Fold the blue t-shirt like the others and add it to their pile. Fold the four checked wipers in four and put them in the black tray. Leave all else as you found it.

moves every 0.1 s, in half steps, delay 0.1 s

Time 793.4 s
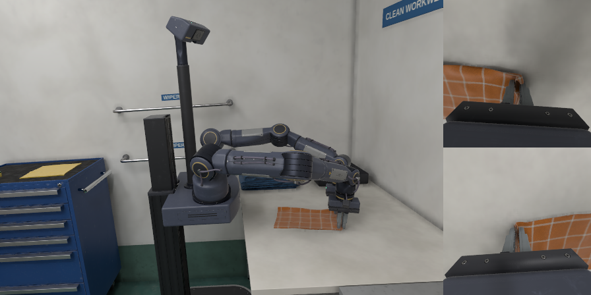C512 R611655530496599510403494524007e554570480 L620655561493599493597505475011e566570611

R490504502 L488504503500500502495
R490504502 L490504502500500500495
L495506503500500500495
hold
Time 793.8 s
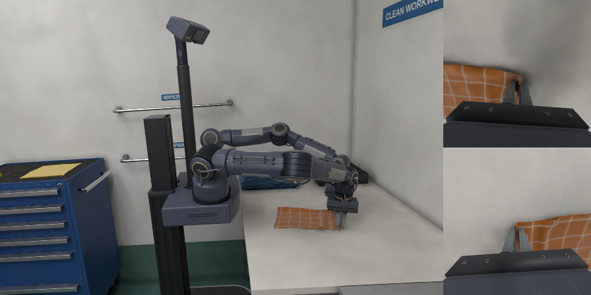C512 R610655530496599510403494524007e554570479 L619655561493600493597506475009e566569611

L495504503
hold
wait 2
R496502501 L494502501
R498500500 L492498502
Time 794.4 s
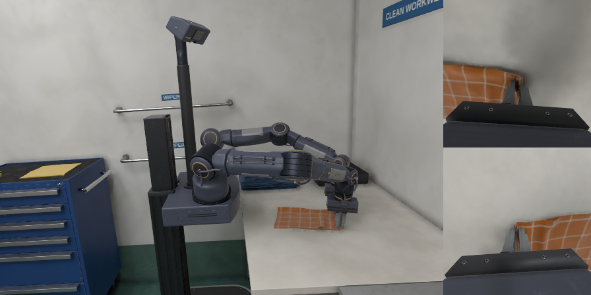C512 R610655530496599510403494524007e554570479 L619655561492599493597506475009e566569611

R498498500 L492496502498500500500
R499496502 L494494501
R499496502500500502495
R499494502500500500500 L496494501
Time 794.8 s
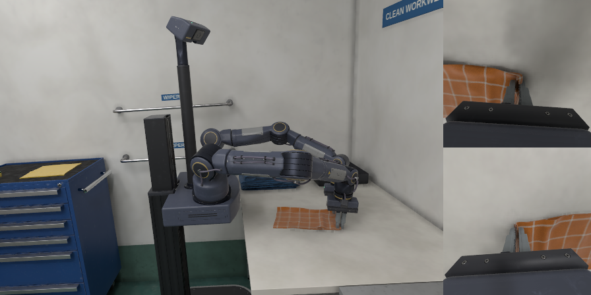C512 R610654530496599510403494524006e554569479 L618654561492599493597506475009e567568613

R493482504499500494500 L493482504499500496500
R488468503498500490500 L489470505498500490500
R485462504498500490500 L485462506497500488500
R486464503498500490500 L485462504498498490500
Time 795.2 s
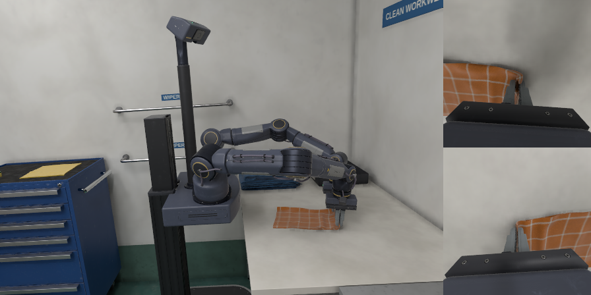C512 R609650530500600509403498524003e552564477 L617650561496600492597501475008e566560617

R486464503498500490500 L485464506498498492500
R485462504498502492500 L485464506498500492500
R483462506498502492500e487476489 L483464506498500492500
R483466506498500492500 L483464504498500492500
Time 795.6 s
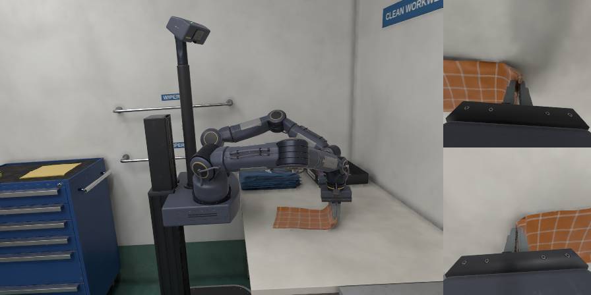C512 R606642531507599507403505525003e549557475 L614642562503599490597495476008e564550622

R488480503 L488478503
R494492501500500498500 L496492501500500498500
L498500500
hold
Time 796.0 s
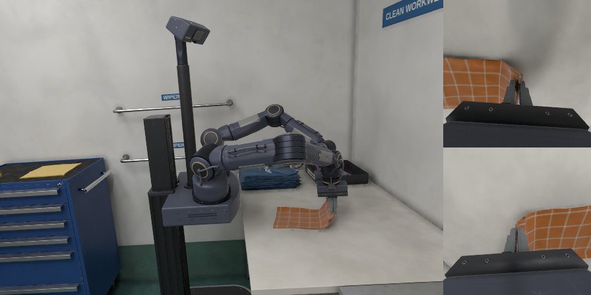C512 R604639532510599507403508525003e548555474 L612639562506599490597492477008e563547624

hold
R488472503499500494500 L488472503499500494500
R479448505498500490500 L479446505498500490500
R473436507497500488500 L473434507498498490500
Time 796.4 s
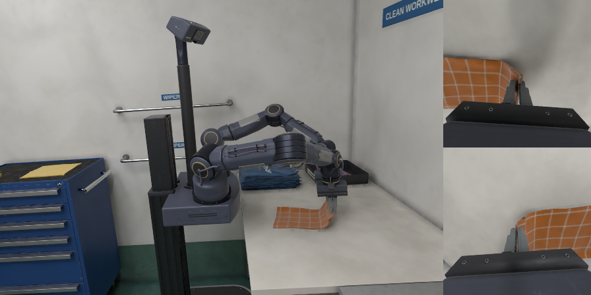C512 R603635532513599506404511525003e545550473 L611635563509599489597489477008e561541626

R475436506498502490500e475456492 L475436506496498491500
R479436507498502490500e476458496 L479436507496500491500
R482436509498500490500e477458500 L482436509498500490500
R484434508497500488500e476456502 L482434509497500488500e473458523
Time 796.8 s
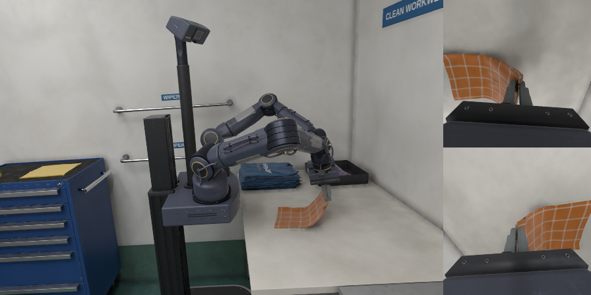C512 R598622533520598504405518525003e540540472 L606622564516598487596481478008e555530631

R484432508497502488500e473456501 L484434508497500488500
R486432510497502488500 L486432510497498488500
R488432509497500488500 L486432510498498490500
R490434511497500488500 L488434509498500490500
